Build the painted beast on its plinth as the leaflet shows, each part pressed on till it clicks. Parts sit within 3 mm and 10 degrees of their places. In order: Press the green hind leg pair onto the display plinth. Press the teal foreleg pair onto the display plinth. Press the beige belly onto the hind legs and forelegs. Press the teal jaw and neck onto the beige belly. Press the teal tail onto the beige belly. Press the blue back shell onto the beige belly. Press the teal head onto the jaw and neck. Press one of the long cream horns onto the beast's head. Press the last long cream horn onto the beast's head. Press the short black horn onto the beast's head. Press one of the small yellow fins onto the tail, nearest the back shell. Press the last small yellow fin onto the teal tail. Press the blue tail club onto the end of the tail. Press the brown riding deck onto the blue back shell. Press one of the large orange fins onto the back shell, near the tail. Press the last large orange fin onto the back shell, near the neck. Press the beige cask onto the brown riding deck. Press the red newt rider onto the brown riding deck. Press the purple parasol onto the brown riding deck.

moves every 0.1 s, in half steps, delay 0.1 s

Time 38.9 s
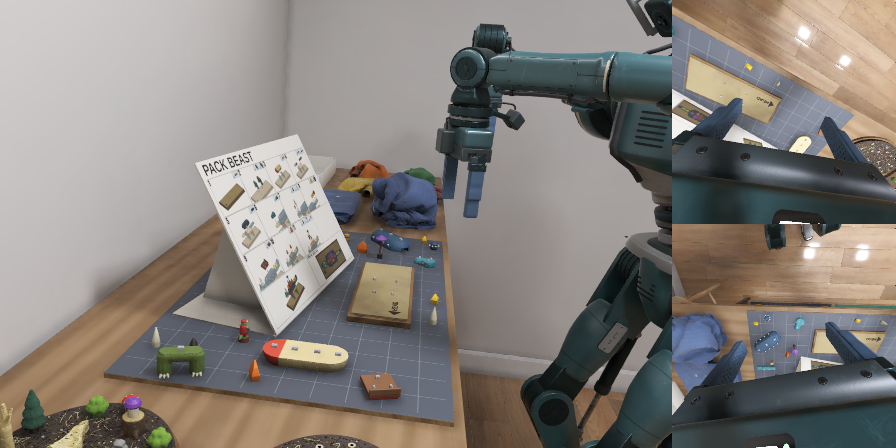C516 R576549583500600500512500401110e596504655 L552561491501600500511500401110e613506449

hold
L510500502500494500500
L522502504500484500500
L547506505500464500500
L576508508500442500500
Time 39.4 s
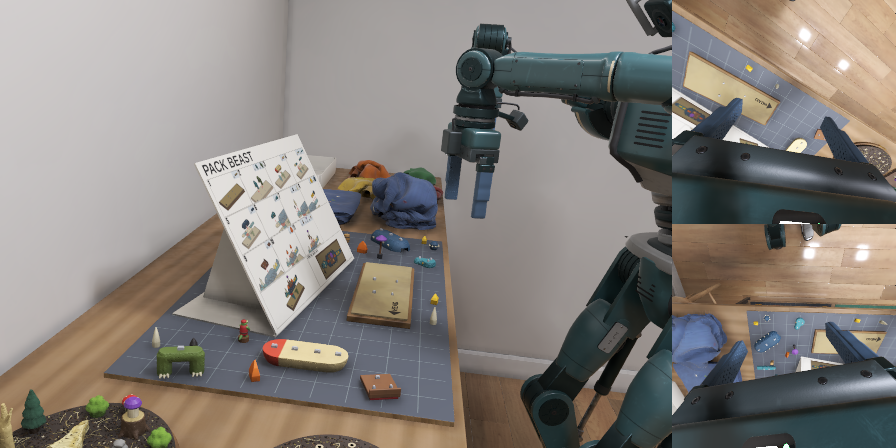C516 R576549583500600500512499401110e596504655 L555562491500600500520500402110e615505447

L600510511500428500500
L613512513502418499500
L611512514502416499500e553494459
L604510513502422499500e547492469
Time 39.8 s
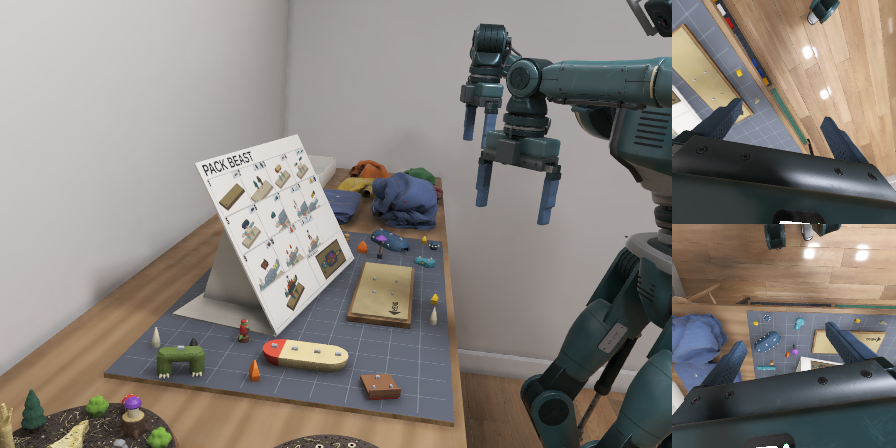C516 R576549583500600499512499401110e596504655 L578564494500600500570500428110e625505438

L582508511502440499500
L556506507501460497500
L529504503499478498500
hold
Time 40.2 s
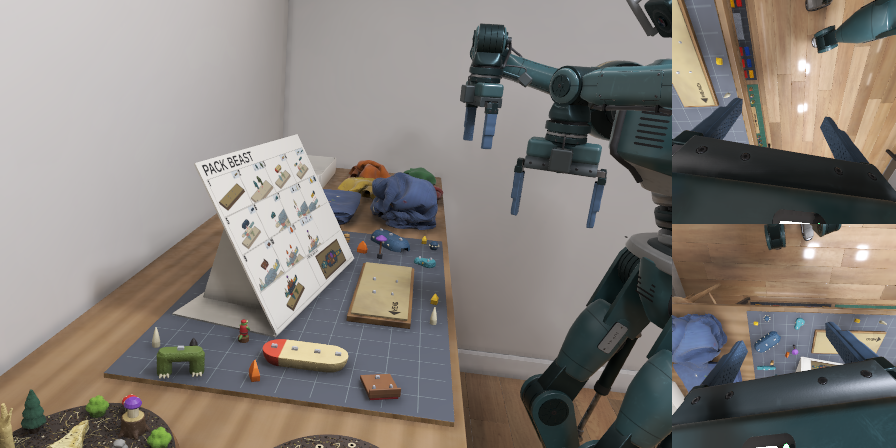C516 R576548583500600500512499401110e596504655 L593566496500600500592500461110e633505432

hold
L500500500
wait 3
B503501498
B511505494
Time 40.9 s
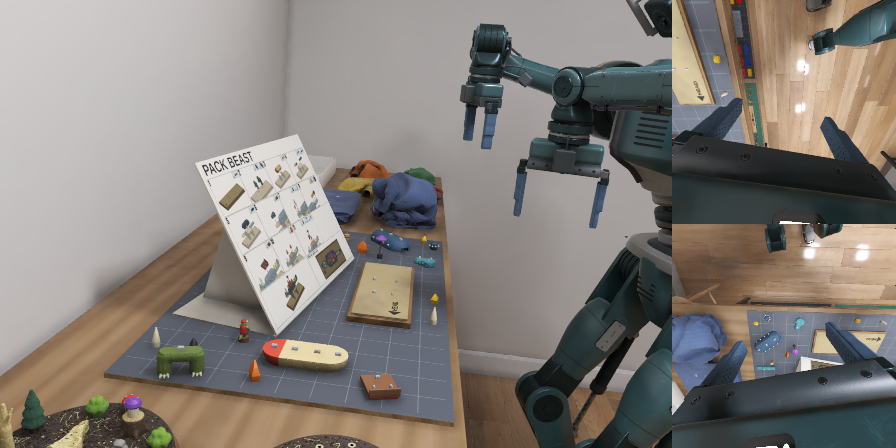C516 R576548583500600500512500401110e596504655 L594566496500600500593500462110e633505432

B522510488
B533515482
B542518477
B549521473
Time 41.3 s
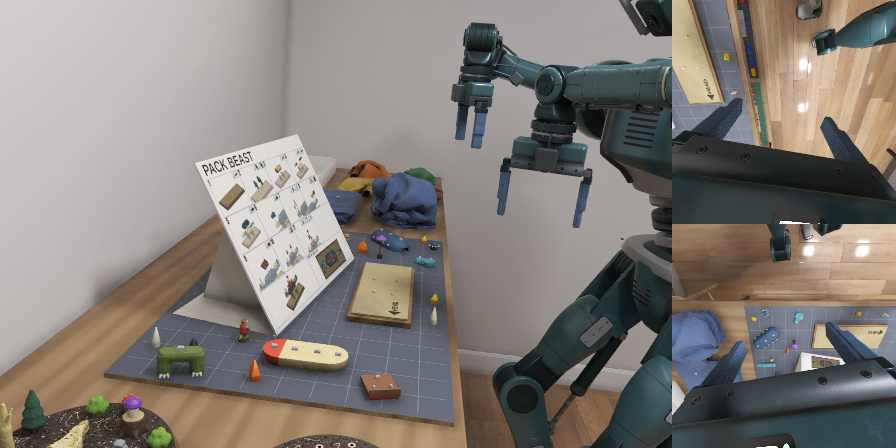C516 R569548581500600499509499400110e591504652 L584566494500600500591500459110e621505429

B554523470
B557524468
B558524467
B557524468
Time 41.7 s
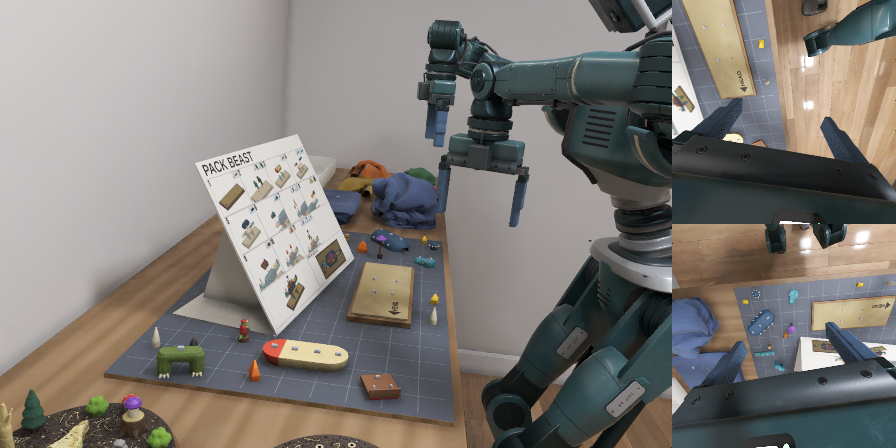C516 R549548579500600500500500400110e578504648 L556566490500600500587500451110e587504422

B554523470
B549521472
B542518476
L503498501500498500500 B534514481
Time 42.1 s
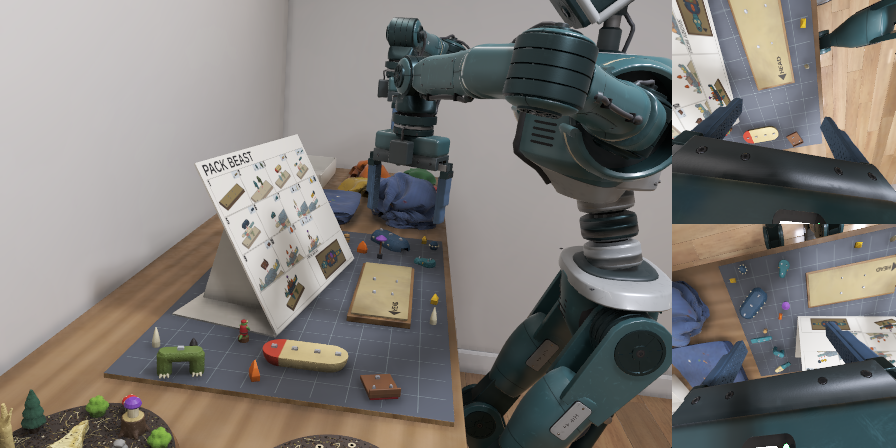C516 R529549578500600500490500400110e564504644 L527566490500600500582500443110e552504419

B524510487
B513506493
hold
hold
